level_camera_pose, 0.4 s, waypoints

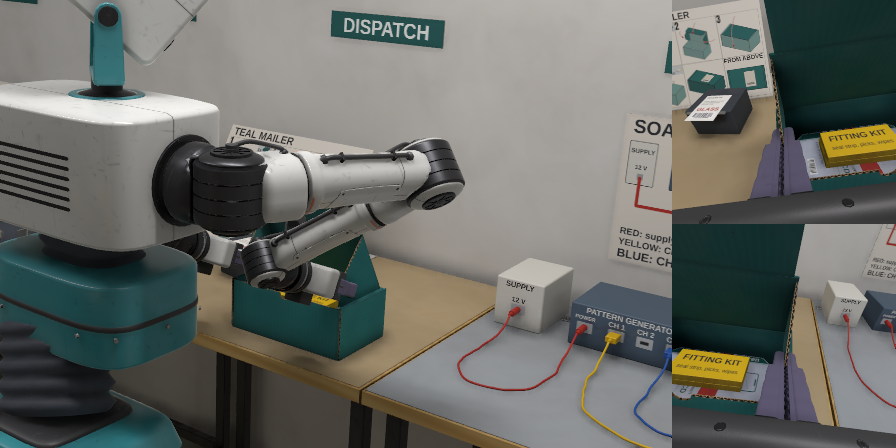R 47 571 1559, 53 41 74, 81 1 -58, 2. L -134 571 1686, 52 41 75, 82 0 -57, 2. Base. Camera 1495, 1 28 96, 100 -5 0
R512643640553541574581501442002 L466643671552541575582500443002 B500500500

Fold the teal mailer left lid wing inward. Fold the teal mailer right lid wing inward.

R512644639553539576582499443022 L466644671554539574581501441003
